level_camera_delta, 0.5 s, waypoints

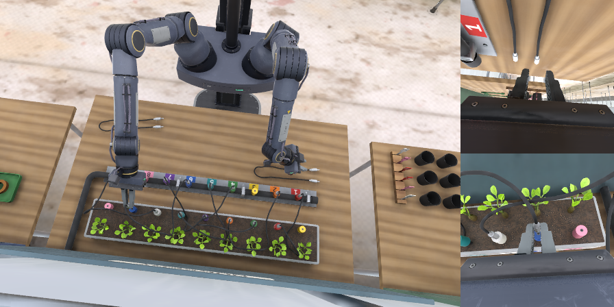R -309 987 174, -8 70 -71, -99 0 11, 10. L 357 1086 358, 70 72 1, -1 0 100, 27. Base. Camera 1957, 4 94 35, 100 -5 0

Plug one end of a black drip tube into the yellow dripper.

R500505500500500500490 L503507500500500498500 B500500500
